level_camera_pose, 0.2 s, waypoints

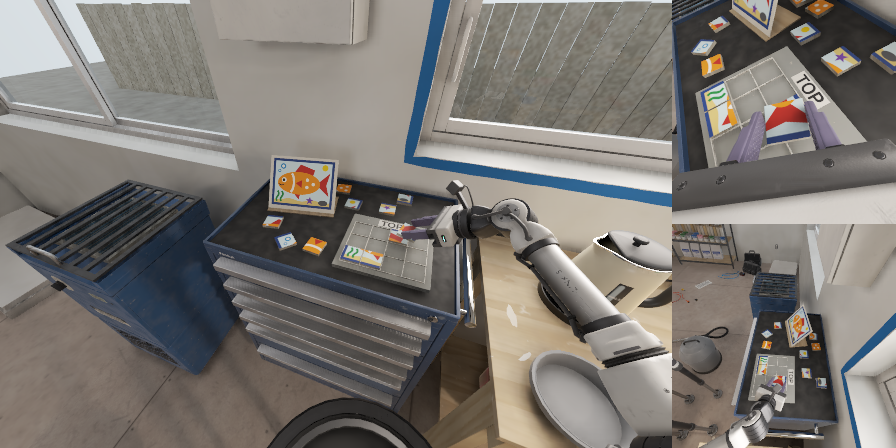R 198 437 476, -64 58 51, 62 0 79, 49. Base. Camera 1468, 0 66 75, 100 0 0
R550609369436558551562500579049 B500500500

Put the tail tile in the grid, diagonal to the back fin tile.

R552610362428558538547500588039
